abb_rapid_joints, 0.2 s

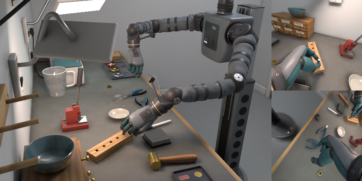R joints 80 35 -76 86 89 -86 -38, 459 -121 105, -2 -39 -92, 3 92 -39, 23, tips 15 20 125, 15 73 126, 6 44 74, -10 40 66, -21 39 59. L joints 48 44 -39 58 65 -36 44, 647 315 62, 37 -56 -74, -84 -55 0, 0, tips 15 -37 124, 18 -54 125, 6 -44 67, -10 -40 60, -21 -40 54. Torso joints 695. Camera 879 1182 617, -28 -87 -41, -95 30 0
T_ROB_R: MoveAbsJ [79.6,34.7,-75.9,86.0,89.4,-86.4,-38.0], vmax, fine, tool0;
T_ROB_R: g_MoveTo 23.2;
T_ROB_R: Set_thumb [14.9,20.4,124.6];
T_ROB_R: Set_index [15.2,73.4,125.5];
T_ROB_R: Set_middle [6.5,43.6,74.4];
T_ROB_R: Set_ring [-9.8,39.8,66.2];
T_ROB_R: Set_little [-21.5,39.1,59.4];
T_ROB_L: MoveAbsJ [48.1,43.9,-38.6,58.4,65.4,-36.4,44.2], vmax, fine, tool0;
T_ROB_L: g_MoveTo 0.0;
T_ROB_L: Set_thumb [14.8,-37.3,124.1];
T_ROB_L: Set_index [18.1,-54.0,125.5];
T_ROB_L: Set_middle [6.5,-43.6,66.8];
T_ROB_L: Set_ring [-9.7,-39.9,59.7];
T_ROB_L: Set_little [-21.2,-39.8,53.8];
Set_torso [694.8];

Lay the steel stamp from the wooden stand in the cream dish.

T_ROB_R: g_MoveTo 22.9;
T_ROB_R: Set_thumb [15.1,21.0,124.6];
T_ROB_R: Set_index [15.0,73.5,125.4];
T_ROB_R: Set_middle [6.4,43.7,74.1];
T_ROB_R: Set_little [-21.2,39.2,59.0];
T_ROB_L: MoveAbsJ [48.4,44.1,-38.6,58.7,65.3,-36.9,44.5], vmax, fine, tool0;
T_ROB_L: Set_thumb [17.8,-58.2,115.4];
T_ROB_L: Set_index [20.1,-33.8,115.7];
T_ROB_L: Set_middle [6.5,-43.6,64.8];
T_ROB_L: Set_ring [-9.7,-40.9,57.6];
T_ROB_L: Set_little [-20.9,-39.9,53.0];
